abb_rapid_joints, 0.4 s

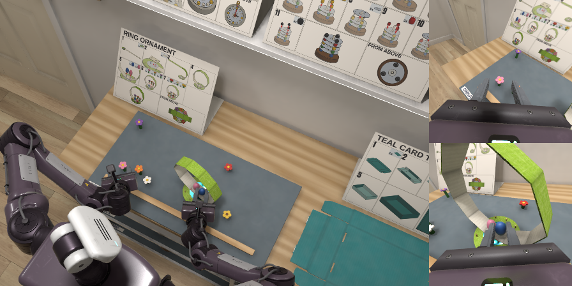R joints 53 36 -114 103 45 -43 -122, 509 -16 855, 85 34 -40, 37 -93 0, 23. L joints 85 50 -139 132 47 -106 -84, 422 257 939, 63 52 -57, 64 -77 0, 50. Torso joints 756. Base. Camera -43 -370 2398, 43 23 -87, 46 -89 -1
T_ROB_R: MoveAbsJ [53.0,35.7,-114.3,103.3,44.9,-43.4,-121.7], vmax, fine, tool0;
T_ROB_R: g_MoveTo 23.4;
T_ROB_L: MoveAbsJ [84.7,50.0,-138.5,131.7,47.4,-105.5,-83.9], vmax, fine, tool0;
T_ROB_L: g_MoveTo 49.6;
Set_torso [756.1];
Set_base [0.0,0.0,0.0];

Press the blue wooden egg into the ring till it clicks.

T_ROB_R: MoveAbsJ [54.0,36.9,-114.1,102.9,40.8,-39.9,-119.5], vmax, fine, tool0;
T_ROB_R: g_MoveTo 0.0;
